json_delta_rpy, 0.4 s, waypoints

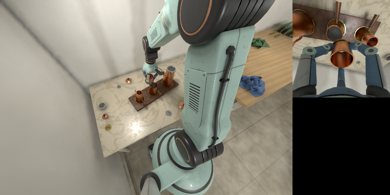R 443 -38 178, 0 0 -100, 17 99 0, 46, tips 0 -29 145, 27 16 146, -29 16 146. Base. Camera 30 181 701, 47 -22 -86, -42 -91 0

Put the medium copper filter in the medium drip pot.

{"arm": {"position": {"x": -17.0, "y": -30.6, "z": -6.4}, "rotation": {"roll": -0.4, "pitch": 0.3, "yaw": 0.0}, "grip": 0.22, "thumb": {"thumb_x": 0.0, "thumb_y": 26.8, "thumb_z": -12.8}, "index": {"index_x": -35.0, "index_y": -19.1, "index_z": -22.0}, "middle": {"middle_x": 35.1, "middle_y": -19.6, "middle_z": -20.5}}, "base": {"forward": 0.0, "left": -0.2, "turn_left": 0.0}}
